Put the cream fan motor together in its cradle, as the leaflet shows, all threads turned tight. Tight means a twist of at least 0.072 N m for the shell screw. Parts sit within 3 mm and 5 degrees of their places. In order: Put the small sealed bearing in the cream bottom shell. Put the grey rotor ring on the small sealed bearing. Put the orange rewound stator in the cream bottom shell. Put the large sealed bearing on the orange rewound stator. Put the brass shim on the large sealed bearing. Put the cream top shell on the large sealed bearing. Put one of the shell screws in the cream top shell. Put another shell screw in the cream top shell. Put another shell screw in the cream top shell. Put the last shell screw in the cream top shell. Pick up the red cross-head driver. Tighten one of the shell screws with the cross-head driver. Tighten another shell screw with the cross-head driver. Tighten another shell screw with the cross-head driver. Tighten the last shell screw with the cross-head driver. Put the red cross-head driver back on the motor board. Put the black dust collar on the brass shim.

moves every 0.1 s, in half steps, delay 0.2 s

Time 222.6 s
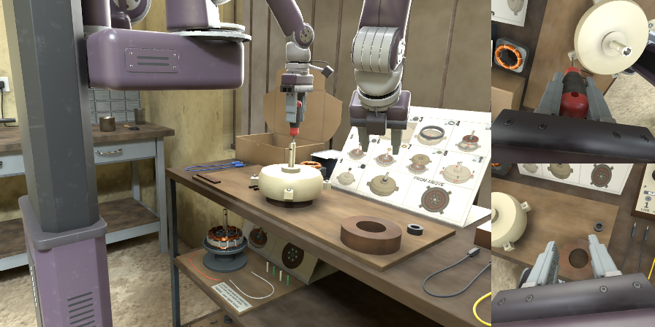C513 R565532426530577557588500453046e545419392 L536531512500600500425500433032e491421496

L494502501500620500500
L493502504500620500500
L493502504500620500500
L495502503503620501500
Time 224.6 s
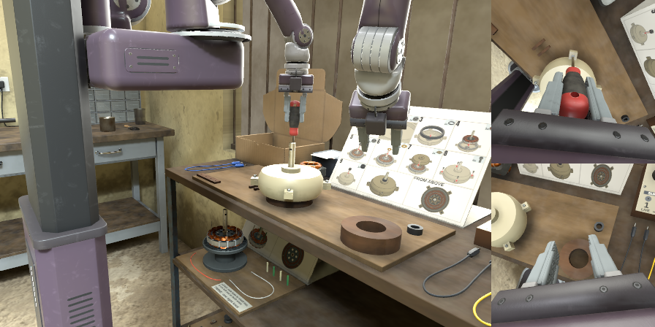C513 R565532426530577557588500453046e545419392 L535531513500600500598500482032e491421497

L498492501502492499500
L498490501502452499500
L496494500502408499500
L493498500500384500500
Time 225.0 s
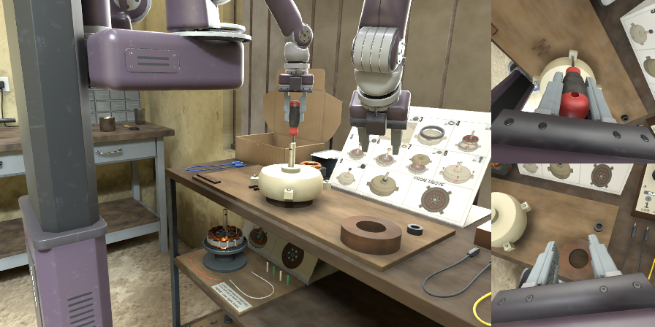C513 R565532426530577557588500453046e545419392 L535530513500600500599500484032e491421497

L493498500500382500500
L495498499500382500500
L495498499500382500500
L496498498500382500500
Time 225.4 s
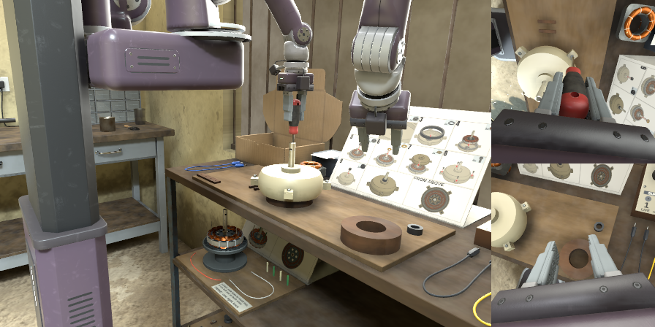C513 R565532426530577557588500453046e545419392 L535530513500600500582499557032e490420497

L496498498500382500500
L496498498500380500500
L496498498500382500500
L498498497500380500500
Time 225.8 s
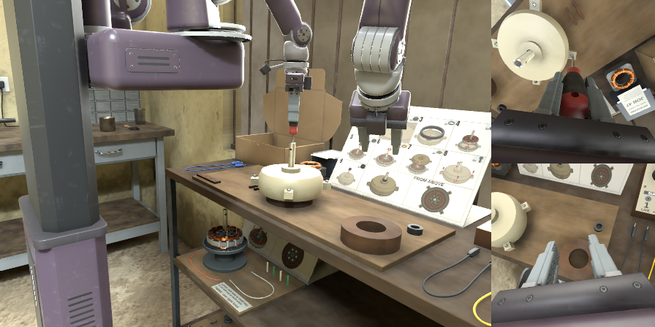C513 R565532426530577557588500453046e545419392 L534530513500600501508499600032e490420496

L499498498499384498500
L499498498499382498500
L499496498500382500500
L499496498500382500500
